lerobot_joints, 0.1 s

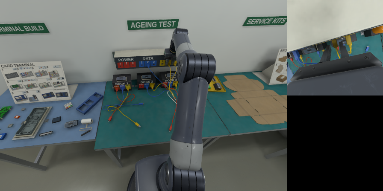R joints 11 46 40 4 73 -12, 708 -116 236, 35 0 -94, 0 -100 0, 29. Torso joints 429. Base. Head -6 47. Camera 21 145 654, 68 -7 -73, -10 -99 0
{"j1.pos": 11.5, "j2.pos": 46.4, "j3.pos": 40.5, "j4.pos": 4.2, "j5.pos": 72.9, "j6.pos": -12.0, "grip.pos": 27, "t1.pos": 428.9, "forward.pos": 0.0, "left.pos": 0.0, "turn_left.pos": 0.0, "pan.pos": -6.0, "tilt.pos": 47.0}

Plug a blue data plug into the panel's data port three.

{"j1.pos": 12.6, "j2.pos": 39.9, "j3.pos": 48.0, "j4.pos": 4.5, "j5.pos": 72.0, "j6.pos": -13.3, "grip.pos": 27, "t1.pos": 428.9, "forward.pos": 0.0, "left.pos": 0.0, "turn_left.pos": 0.0, "pan.pos": -5.9, "tilt.pos": 47.0}
